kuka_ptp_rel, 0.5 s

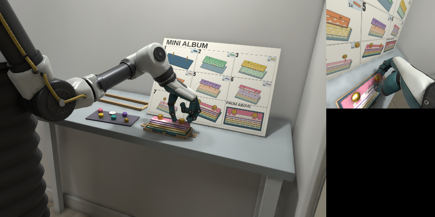R joints 17 2 86 -25 -77 46, 513 -313 47, 0 0 -100, 69 -72 0, 32, tips 15 23 125, 24 70 125, 6 70 125, -10 40 65, -22 40 58. Torso joints 416. Base. Camera -175 -749 390, 75 56 -36, 61 -79 4

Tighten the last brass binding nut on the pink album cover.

PTP_REL {A1 -0.79, A2 16.45, A3 4.05, A4 50.76, A5 2.91, A6 -57.43}
GRIP(32.6)
SET_little({little_x 0.4, little_y -1.2, little_z 1.8})
